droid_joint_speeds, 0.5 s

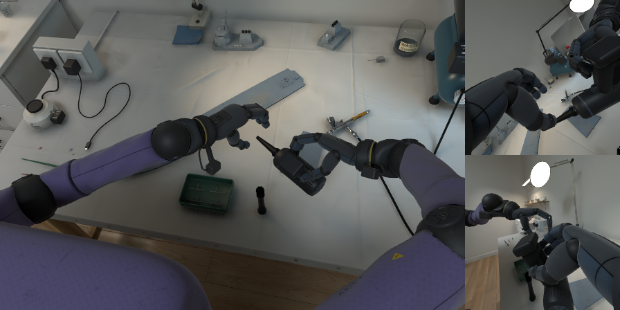R joints 106 49 -145 70 -156 -65 -74, 514 -286 219, -36 71 -61, 75 61 27, 36, tips 18 14 106, 26 66 106, 7 66 106. L joints 61 -5 -63 74 15 -46 42, 577 -177 226, 31 -37 -87, -73 49 -47, 44, tips 16 -10 105, 26 -70 106, 7 -70 106. Torso joints 345. Camera 93 -313 896, 52 21 -83, 22 -97 -11

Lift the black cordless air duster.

[0.01, 0.00, 0.00, 0.01, 0.00, 0.00, 0.00, 0.74, 0.000, 0.000, 0.000, 0.000, 0.000, 0.000, 0.000, 0.000, 0.000, 0.14, -0.06, -0.37, -0.39, -0.05, 0.34, 0.32, 0.62, 0.000, -0.013, 0.000, 0.000, 0.015, 0.000, 0.000, 0.015, 0.000, -0.001]
